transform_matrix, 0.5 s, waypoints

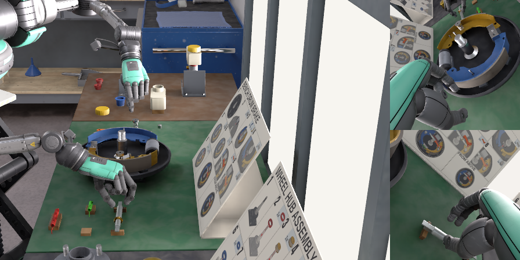R 603 -113 50, 27 5 -96, 83 48 26, 22, tips 15 29 124, 24 65 125, 6 66 125, -10 40 66, -22 39 60. L 412 252 146, 1 -1 -100, -66 75 -1, 18, tips 15 -24 125, 15 -70 125, 6 -43 74, -10 -40 66, -22 -39 60. Base. Camera 1338 -1214 800, -40 83 -39, 90 44 2
right matrix: -0.479 0.835 0.272 0.603 0.873 0.484 0.052 -0.113 -0.088 0.263 -0.961 0.050; gripper: 0.022; thumb: 0.015 0.029 0.124; index: 0.024 0.065 0.125; middle: 0.006 0.066 0.125; ring: -0.010 0.040 0.066; little: -0.022 0.039 0.060
left matrix: -0.751 -0.661 0.006 0.412 -0.661 0.750 -0.008 0.252 0.001 -0.010 -1.000 0.146; gripper: 0.018; thumb: 0.015 -0.024 0.125; index: 0.015 -0.070 0.125; middle: 0.006 -0.043 0.074; ring: -0.010 -0.040 0.066; little: -0.022 -0.039 0.060
base: 0.000 0.000 0.000

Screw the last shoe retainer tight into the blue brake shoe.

right matrix: -0.479 0.835 0.272 0.603 0.874 0.484 0.052 -0.112 -0.089 0.263 -0.961 0.050; thumb: 0.015 0.028 0.125; index: 0.023 0.065 0.125; ring: -0.010 0.040 0.065; little: -0.021 0.039 0.059
left matrix: -0.218 -0.976 -0.010 0.361 -0.976 0.218 0.000 0.355 0.002 0.009 -1.000 0.106; gripper: 0.017; ring: -0.010 -0.040 0.065
